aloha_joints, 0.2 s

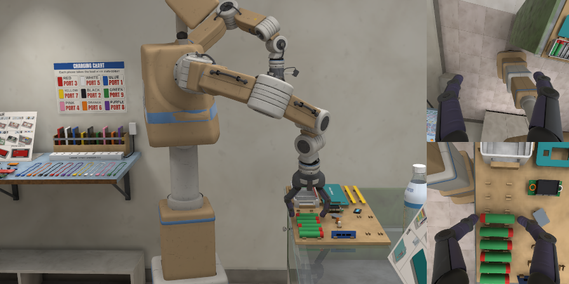R joints 79 65 -105 108 -55 -3 143, 330 -344 31, 6 25 -97, 97 -24 0, 72, tips 0 -45 146, 0 44 147. L joints 132 21 -126 102 -64 34 -104, 396 217 267, 0 0 -100, 0 -100 0, 126, tips 0 75 146, 0 -74 147. Torso joints 731. Base. Camera -163 -1765 580, 15 97 -22, 99 -16 -3
[2.305, 0.367, -2.205, 1.775, -1.110, 0.595, -1.814, 1.00, 0.000, 0.075, 0.146, 0.000, -0.074, 0.147, 1.378, 1.135, -1.835, 1.879, -0.959, -0.055, 2.497, 0.57, 0.000, -0.045, 0.146, 0.000, 0.044, 0.147, 0.731, 0.000, 0.000, 0.000]

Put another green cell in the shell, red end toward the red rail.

[2.305, 0.367, -2.205, 1.775, -1.110, 0.595, -1.814, 1.00, 0.000, 0.075, 0.146, 0.000, -0.074, 0.147, 1.378, 1.135, -1.835, 1.879, -0.958, -0.055, 2.497, 0.47, 0.000, -0.040, 0.146, 0.000, 0.035, 0.147, 0.731, 0.000, 0.000, 0.000]
